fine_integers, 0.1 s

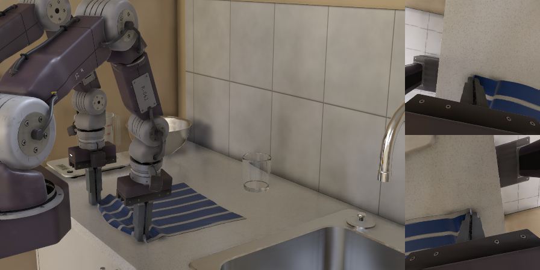R 403 40 16, 0 18 -98, -100 3 0, 3. L 411 296 14, 0 0 -100, 100 -4 0, 3. Camera -185 -1023 575, 56 79 -26, 81 -58 0
40298,3950,1609,-20901,21650,1906,288,41130,29627,1413,22603,21817,-27,290

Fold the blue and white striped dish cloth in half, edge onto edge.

39931,4057,3359,-20880,21639,1862,594,40811,29478,3133,22606,21809,-31,0
